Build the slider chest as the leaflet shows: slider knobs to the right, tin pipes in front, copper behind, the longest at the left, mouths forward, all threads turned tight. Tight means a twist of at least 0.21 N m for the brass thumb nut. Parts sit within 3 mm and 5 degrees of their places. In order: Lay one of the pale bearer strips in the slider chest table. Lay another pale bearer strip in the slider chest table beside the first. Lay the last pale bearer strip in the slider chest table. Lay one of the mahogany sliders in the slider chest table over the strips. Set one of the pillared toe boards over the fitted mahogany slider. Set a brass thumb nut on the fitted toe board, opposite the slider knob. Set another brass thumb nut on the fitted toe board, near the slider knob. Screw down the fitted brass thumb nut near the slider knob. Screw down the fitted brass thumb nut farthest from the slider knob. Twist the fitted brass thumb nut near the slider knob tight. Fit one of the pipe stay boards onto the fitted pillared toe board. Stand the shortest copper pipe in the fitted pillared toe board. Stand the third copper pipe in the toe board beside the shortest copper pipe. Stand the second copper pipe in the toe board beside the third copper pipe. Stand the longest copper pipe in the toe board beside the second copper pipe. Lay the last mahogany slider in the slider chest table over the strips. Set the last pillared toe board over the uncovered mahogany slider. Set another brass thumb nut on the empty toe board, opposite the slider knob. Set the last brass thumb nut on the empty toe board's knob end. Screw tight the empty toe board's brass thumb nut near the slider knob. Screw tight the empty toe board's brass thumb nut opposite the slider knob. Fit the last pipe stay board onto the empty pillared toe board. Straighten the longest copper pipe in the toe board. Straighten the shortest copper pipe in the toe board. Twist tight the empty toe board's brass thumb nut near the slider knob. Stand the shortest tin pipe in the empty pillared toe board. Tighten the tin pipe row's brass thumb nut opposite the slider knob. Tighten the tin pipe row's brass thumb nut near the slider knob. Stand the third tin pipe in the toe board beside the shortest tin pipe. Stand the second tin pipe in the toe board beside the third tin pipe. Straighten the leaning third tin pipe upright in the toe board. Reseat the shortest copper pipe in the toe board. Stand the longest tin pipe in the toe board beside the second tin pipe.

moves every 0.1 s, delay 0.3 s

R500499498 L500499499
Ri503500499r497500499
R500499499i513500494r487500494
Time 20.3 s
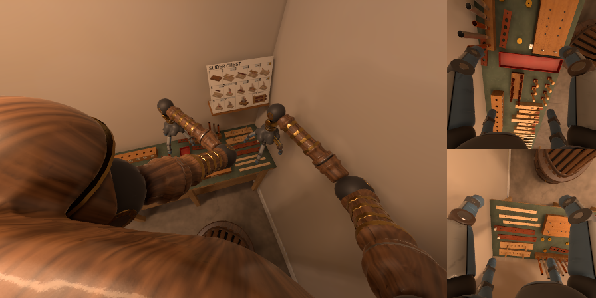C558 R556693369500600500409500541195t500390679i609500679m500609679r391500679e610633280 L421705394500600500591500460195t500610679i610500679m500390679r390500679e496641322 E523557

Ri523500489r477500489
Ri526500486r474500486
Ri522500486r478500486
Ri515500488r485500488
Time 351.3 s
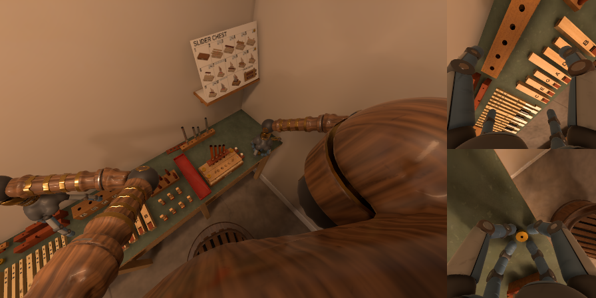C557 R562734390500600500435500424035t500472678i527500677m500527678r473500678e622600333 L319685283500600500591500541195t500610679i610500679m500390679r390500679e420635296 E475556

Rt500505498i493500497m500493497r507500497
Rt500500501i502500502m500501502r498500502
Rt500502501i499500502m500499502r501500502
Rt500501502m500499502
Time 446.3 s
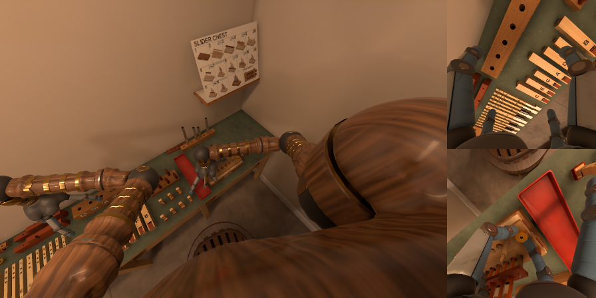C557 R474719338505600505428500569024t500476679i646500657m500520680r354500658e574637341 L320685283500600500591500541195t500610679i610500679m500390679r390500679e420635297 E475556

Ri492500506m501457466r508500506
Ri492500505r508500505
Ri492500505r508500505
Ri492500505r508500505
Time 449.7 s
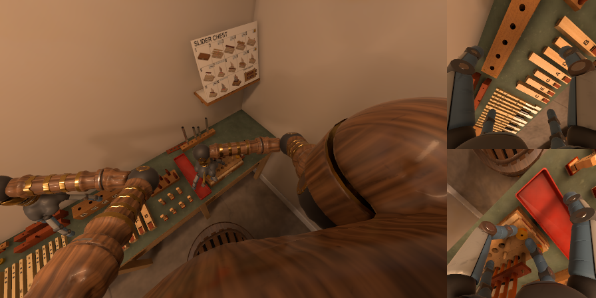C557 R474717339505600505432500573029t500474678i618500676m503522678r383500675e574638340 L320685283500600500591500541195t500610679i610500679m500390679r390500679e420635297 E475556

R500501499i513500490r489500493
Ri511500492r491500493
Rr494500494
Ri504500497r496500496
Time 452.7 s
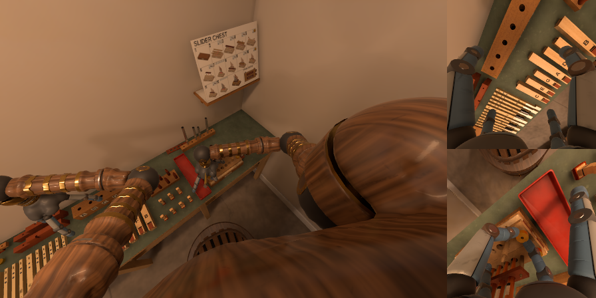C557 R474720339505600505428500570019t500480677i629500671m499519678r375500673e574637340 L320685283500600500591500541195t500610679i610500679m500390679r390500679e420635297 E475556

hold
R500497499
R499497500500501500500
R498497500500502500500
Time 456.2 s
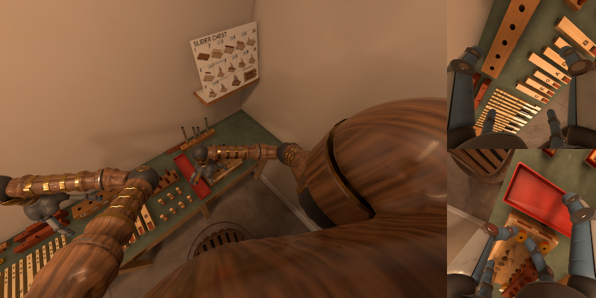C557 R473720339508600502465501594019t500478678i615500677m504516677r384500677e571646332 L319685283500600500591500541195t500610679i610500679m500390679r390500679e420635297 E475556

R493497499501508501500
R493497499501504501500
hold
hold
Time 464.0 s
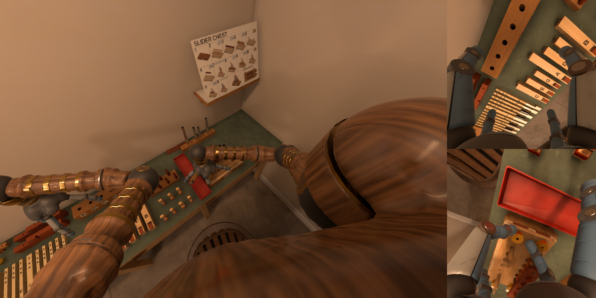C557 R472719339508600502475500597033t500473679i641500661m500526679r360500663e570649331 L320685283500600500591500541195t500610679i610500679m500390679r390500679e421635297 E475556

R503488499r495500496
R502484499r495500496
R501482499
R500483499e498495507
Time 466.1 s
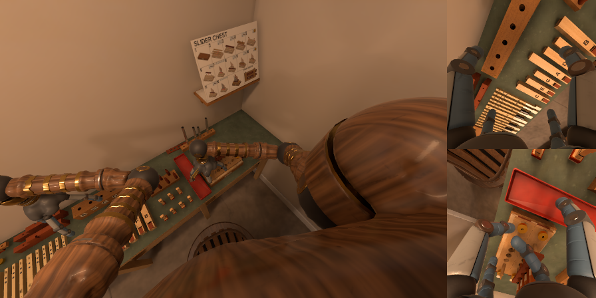C557 R474710338508600502475500597000t500467679i604500682m500486651r395500681e572646332 L320685283500600500591500541195t500610679i610500679m500390679r390500679e420635297 E475556

Rt500523491i480500501m500497491r520500501
Rt500524487i480500500m500499492r520500500
Rt500522487i480500499m500499493r520500499
Rt500518489i480500498m500500493r520500498
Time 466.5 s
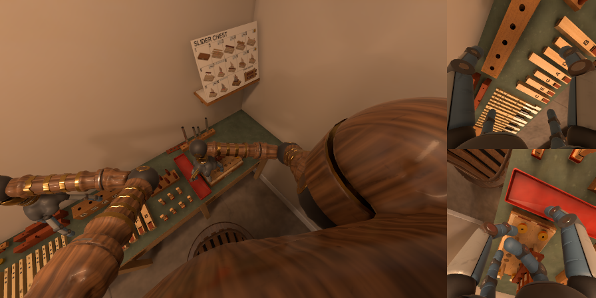C557 R474710338508600502475500597000t500480677i576500687m500474632r423500687e572646332 L320685283500600500591500541195t500610679i610500679m500390679r390500679e420635297 E475556

Rt500518489i482500497m500499492r520500497
Rt500518489i486500497m500498491r516500496
Rt500515490i490500497m500498492r512500496
Rt500511492i493500497m500498495r508500496
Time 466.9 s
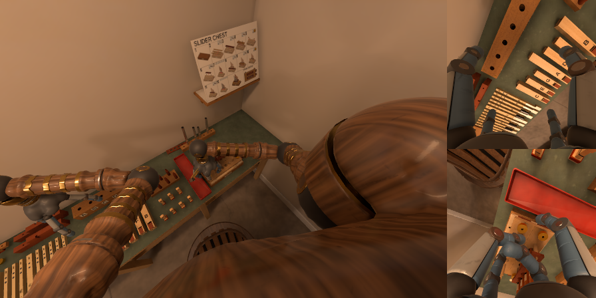C557 R474710338508600502475500597000t500500667i553500687m500476624r446500686e572646332 L320685283500600500591500541195t500610679i610500679m500390679r390500679e420635297 E475556

Ri495500497r506500496
Rt500509492i495500497
Ri496500497
R503497500500500501500r501500500
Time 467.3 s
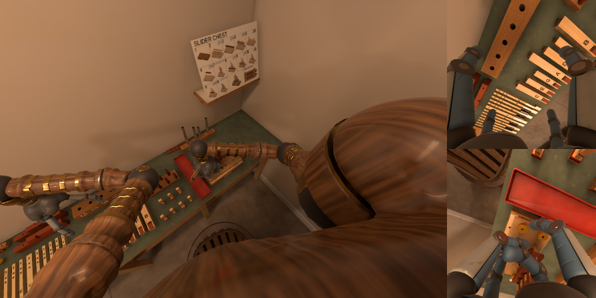C557 R474710338508600502475500597000t500510662i538500683m500477616r464500681e572646332 L320685283500600500591500541195t500610679i610500679m500390679r390500679e420635297 E475556

R516483503501499505500
R530468506503498510500t500506493
R538461511504497513500
R538462516503497513500t500505493e561477485
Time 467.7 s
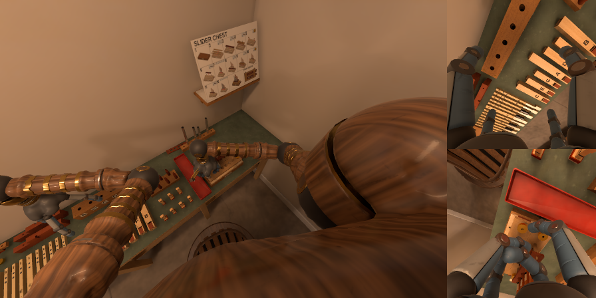C557 R474710338508600502475500597000t500514658i532500679m500477615r467500679e572646332 L320685283500600500591500541195t500610679i610500679m500390679r390500679e421635297 E475556

R535464523502497512500t500505494
R532467529502497512500t500504495
R527471535502497512500
R521474540502497512500t500503497
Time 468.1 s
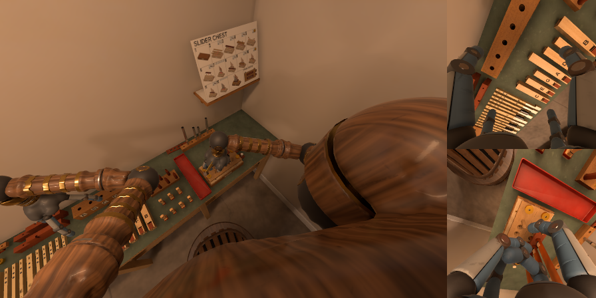C557 R487695343490599507472490596000t500516655i532500679m500477614r468500679e597639326 L320685283500600500591500541195t500610679i610500679m500390679r390500679e420635297 E475556

R512479544501497511500t500503498
R502485546501498510500
R486493542502498509500t500503499
R472500535503497508500t500503499e482505517
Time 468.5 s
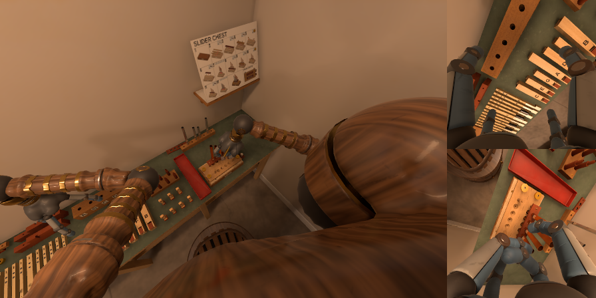C557 R499682359472595510470482594000t500517653i532500679m500476613r468500679e615631317 L319685284500600500591500541195t500610679i610500679m500390679r390500679e420635297 E475556

R461506527504498506500e473507522
R454510521504499504500e466509525
R450514516504498501500t500505494e460508527
R449517513504498499500t500505493e456507528
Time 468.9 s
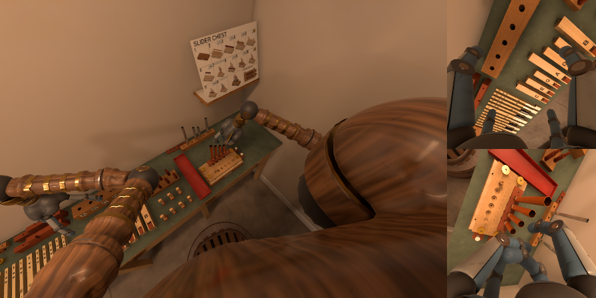C557 R494678377459591510469476592000t500515657i532500679m500476613r468500679e613630320 L319685284500600500591500541195t500610679i610500679m500390679r390500679e420635297 E475556

R448518508504499498500e454505527
R447519504504499497500e452504526
R447519500505499496500e449503524
R446520496506499495500e447503521
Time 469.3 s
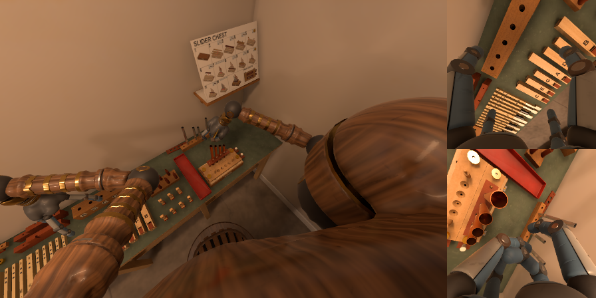C557 R476683386456589512467472590000t500516656i532500679m500477614r468500679e597633332 L320685283500600500591500541195t500610679i610500679m500390679r390500679e420635296 E475556

R446520494506500495500t500503498e445502518
R447521494505500495500e443501515
R448523496505499495500t500503499e442500512
R449525497505499495500t500503499e440498510
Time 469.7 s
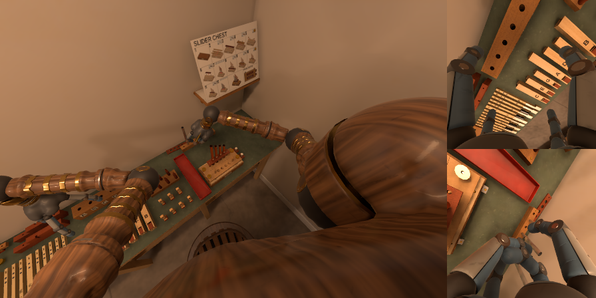C557 R451692389462591516463469588000t500517653i532500679m500476613r468500679e577633343 L320685283500600500591500541195t500610679i610500679m500390679r390500679e420635296 E475556

R451527500505499495500t500503499e439496507
R453528504505499494500e437494504
R458531510505499494500t500505494e437493500
R463533516505499494500t500505493e438492496
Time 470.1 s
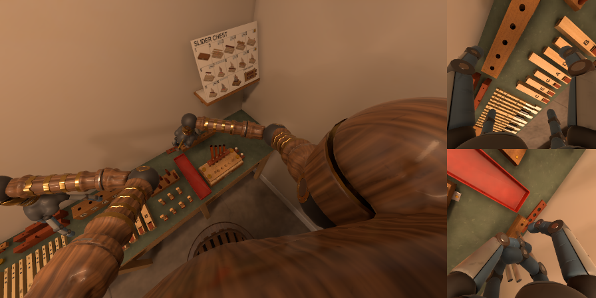C557 R432701389468592521460467585000t500516656i532500679m500476613r468500679e553633349 L320685283500600500591500541195t500610679i610500679m500390679r390500679e421635296 E475556

R473533521505499494500t500505493e443491493
R481531524504499495500
R488522520503499497500
R496510508
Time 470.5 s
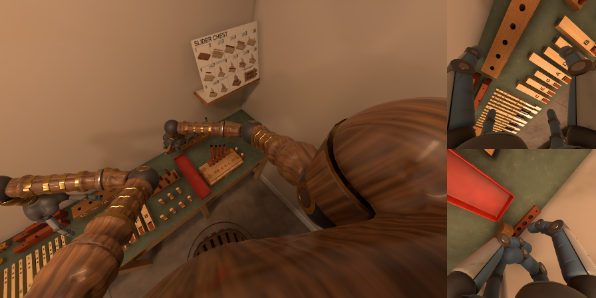C557 R411716394478594526455466583000t500516655i532500679m500477613r468500679e526629350 L320685283500600500591500541195t500610679i610500679m500390679r390500679e421635296 E475556

Rt500503498
R502500498
Rt500503499
Rt500503499
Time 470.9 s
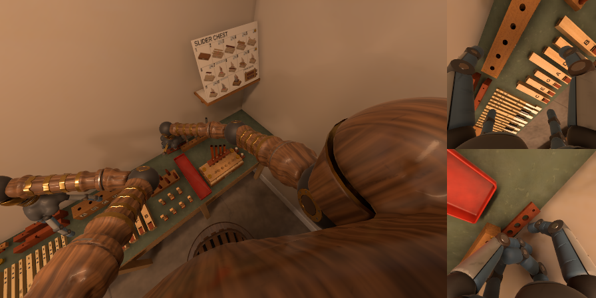C557 R406726403482594528452467581000t500517653i532500679m500476613r468500679e512627347 L320685283500600500591500541195t500610679i610500679m500390679r390500679e421635296 E475556

R500503499t500503499
R500509499
R501512498501499500500t500505494
R501511499t500505493
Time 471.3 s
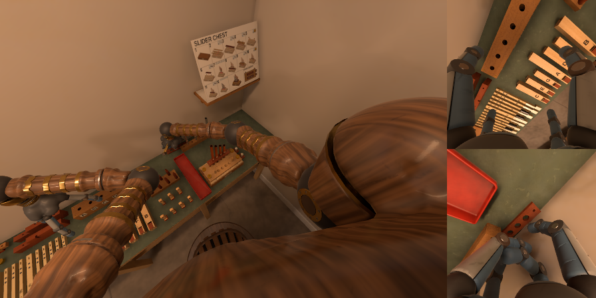C557 R405726403482594529452466581000t500516657i532500679m500476613r468500679e511627347 L320685283500600500591500541195t500610679i610500679m500390679r390500679e421635296 E475556

R502510500
R502509499500500500500
R501506498
hold
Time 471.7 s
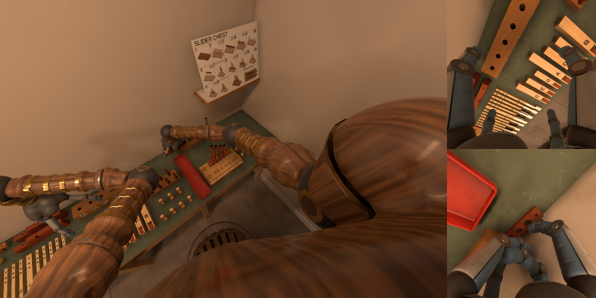C557 R405731403482594530451465580000t500516655i532500679m500477613r468500679e509629345 L320685283500600500591500541195t500610679i610500679m500390679r390500679e421635296 E475556

Rt500503498
R502499500
Rt500503499
Rt500503499
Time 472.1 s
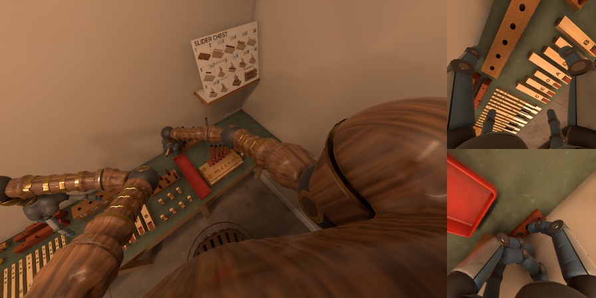C557 R405734402482594530451466580000t500517654i532500679m500476613r468500679e508630344 L320685283500600500591500541195t500610679i610500679m500390679r390500679e421635296 E475556

hold
R502499499t500505494
hold
hold
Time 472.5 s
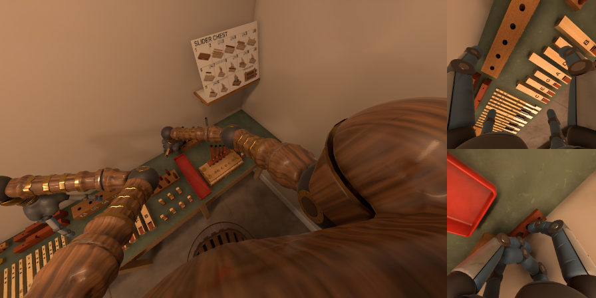C557 R405734403482594530451466580000t500515657i532500679m500477613r468500679e508630344 L320685283500600500591500541195t500610679i610500679m500390679r390500679e421635296 E475556

R502498499
Rt500503497
Rt500503498
Ri492500500r508500500
Rt500503499
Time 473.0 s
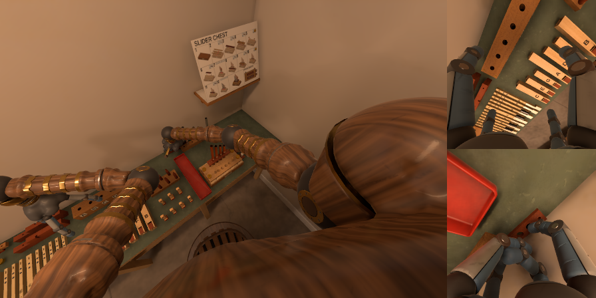C557 R405734403482594530451465580000t500517654i532500679m500476613r468500679e508630344 L320685283500600500591500541195t500610679i610500679m500390679r390500679e421635296 E475556

Rt500503499i492500500r508500500
Rt500503498i492500500r508500500
Rt500505494
Rt500505493
Ri494500498r506500498
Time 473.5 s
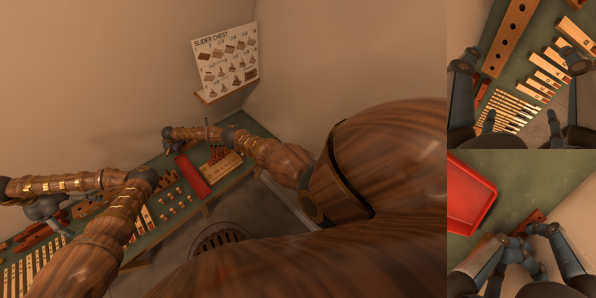C557 R405734402482594530451466580000t500516657i526500679m500476613r474500679e508630344 L320685283500600500591500541195t500610679i610500679m500390679r390500679e421635296 E475556

Ri492500496r509500496
Ri490500495r511500494
Ri488500493r513499493
Rt500503498i486499493r514499492
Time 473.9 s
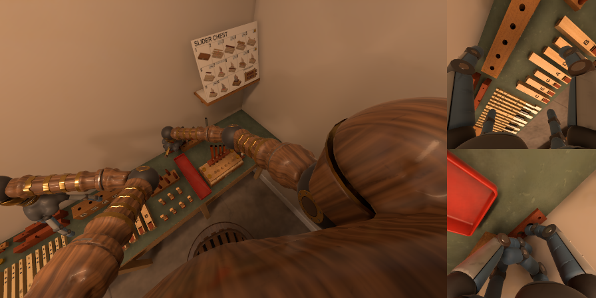C557 R405734403482594530451465580000t500517654i523500681m500477613r477500681e508630344 L320685283500600500591500541195t500610679i610500679m500390679r390500679e421635296 E475556

Rt500503499i485499492r516499492
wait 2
R502496499
R502491499
R501485500e500493506
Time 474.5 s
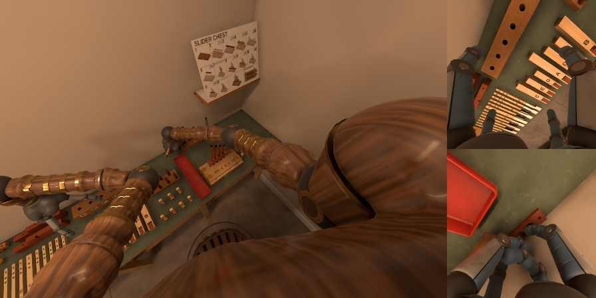C557 R405734403482594530451465580000t500516656i523500680m500477613r477500680e508630344 L320685283500600500591500541195t500610679i610500679m500390679r390500679e421635296 E475556

R501482499
R501487500
R501495500
hold
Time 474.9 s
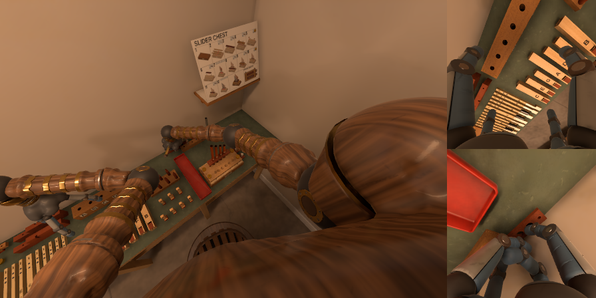C557 R405731402482594530451465580000t500516656i523499680m500477613r477499680e510629345 L320685283500600500591500541195t500610679i610500679m500390679r390500679e421635296 E475556

hold
R496490494
R492481489
R493478484
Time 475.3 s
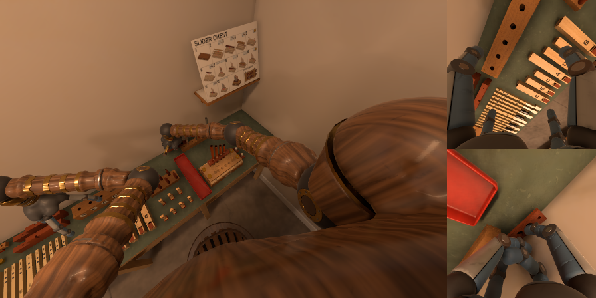C557 R405727403482594530451466580000t500516656i523499680m500477612r477499680e511627346 L320685283500600500591500541195t500610679i610500679m500390679r390500679e421635296 E475556

R497481478
R506482471e514501504
R516482468e524504505
R526482467499500500500e533508504
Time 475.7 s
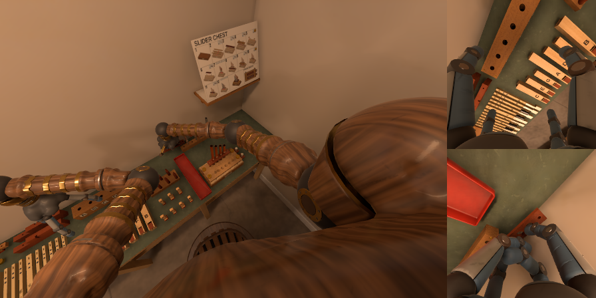C557 R402720397482594530451465580000t500516656i523499680m500477613r477499680e512626347 L320685283500600500591500541195t500610679i610500679m500390679r390500679e421635296 E475556

R533483467e538509503
R538483468499500500500e541509502
R541484470499500500500e542509500
R541485470e541509497
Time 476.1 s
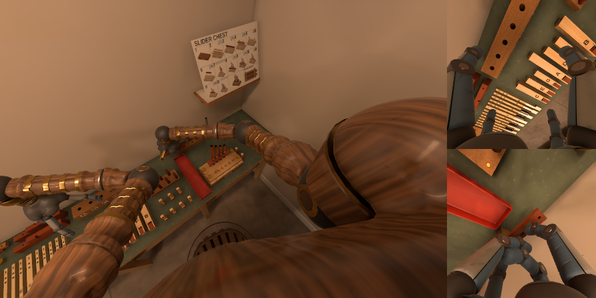C557 R410713383482594530451465580000t500516656i523499680m500477613r478499680e523629349 L320685283500600500591500541195t500610679i610500679m500390679r390500679e421635296 E475556

R540486469499500500500e538507495
R538487465e534507494
R535489462e530508493
R534491460e527508492
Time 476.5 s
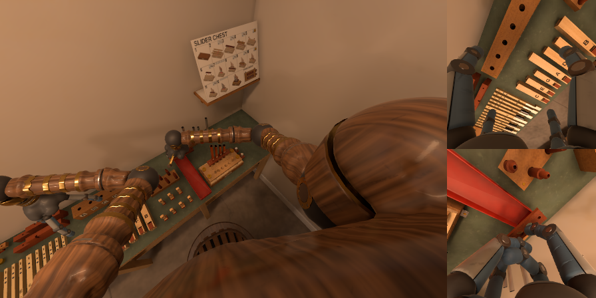C557 R424706372480594529452465580000t500516656i523499680m500477613r477499680e542633349 L320685283500600500591500541195t500610679i610500679m500390679r390500679e421635296 E475556

R534492460e526506491
R536492462499500499500e528504491
R539493467e531502491
R543494474499499499500e537498492
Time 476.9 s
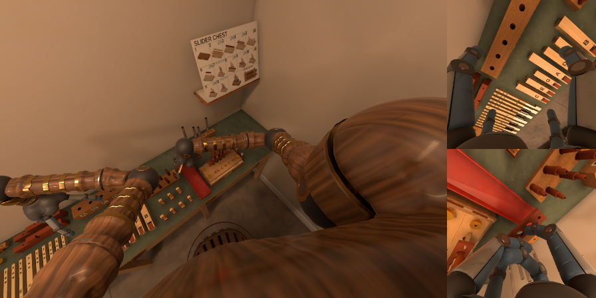C557 R441700354480593529452465580000t500516656i523499680m500477612r477499680e557637345 L320685283500600500591500541195t500610679i610500679m500390679r390500679e421635297 E475556

R547495483499498499500e542492493
R549497495499498498500e547485495
R550499505500497498500e550478495
R550500514500497499500e552473494
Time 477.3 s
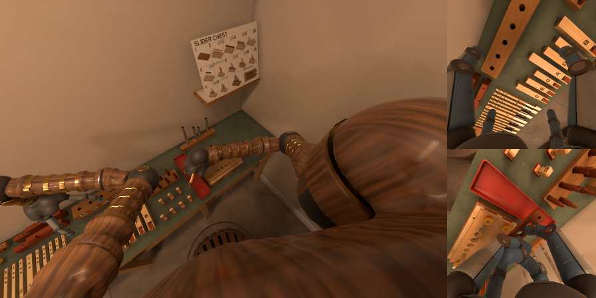C557 R458697341479594528451465580000t500516656i523499680m500477613r478499680e572638341 L320685283500600500591500541195t500610679i610500679m500390679r390500679e420635297 E475556

R549501520500497499500
R546502525500496499500
R541503525500496499500
R528509518500498499500
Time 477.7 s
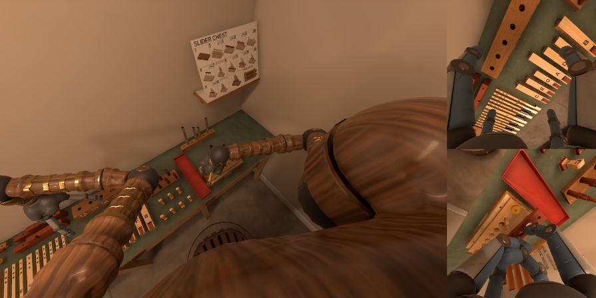C557 R479697344479594528448465578000t500516656i523499680m500477612r478499680e594629337 L320685283500600500591500541195t500610679i610500679m500390679r390500679e420635297 E475556

R514513509
R505509503
hold
hold
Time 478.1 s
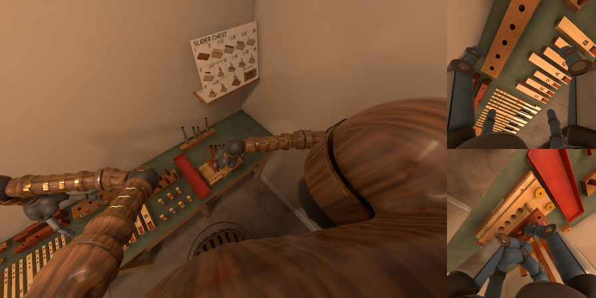C557 R493699352478594527444465575000t500516656i523499680m500476612r478499680e611618332 L319685284500600500591500541195t500610679i610500679m500390679r390500679e420635297 E475556

hold
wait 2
R498500498
hold
hold
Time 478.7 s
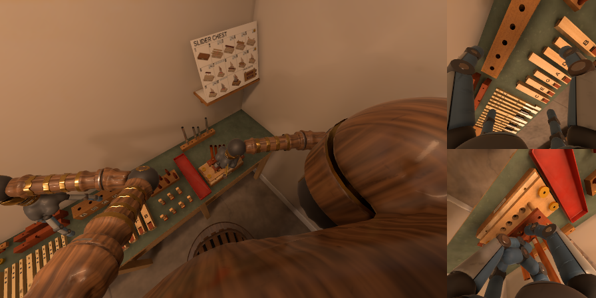C557 R495702353479594527444465575000t500516656i523499680m500477612r478499680e613618331 L319685283500600500591500541195t500610679i610500679m500390679r390500679e420635297 E475556

hold
R500500499501499500500
R500502499501499499500
R500505499
R500507499
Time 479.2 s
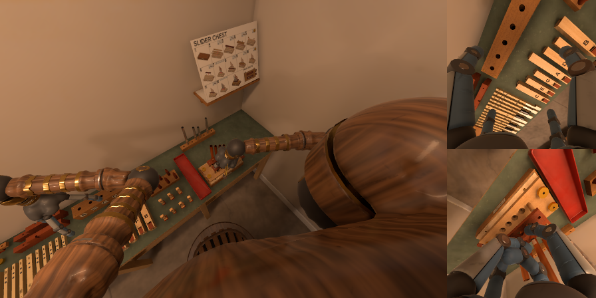C557 R494702353479594527444465575000t500516656i523499680m500477612r478499680e612619332 L320685283500600500591500541195t500610679i610500679m500390679r390500679e420635297 E475556

R500509499e498501501
R500510499
R500507498
hold
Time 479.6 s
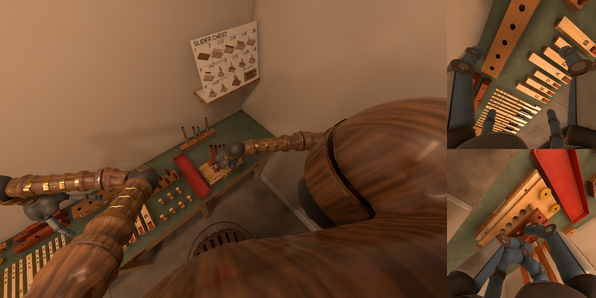C557 R494704353479594528443465574000t500516656i523499680m500477612r478499680e612620332 L320685283500600500591500541195t500610679i610500679m500390679r390500679e420635297 E475556

hold
R500499499
Rt500504494i508500500r491500500
Rr492500500
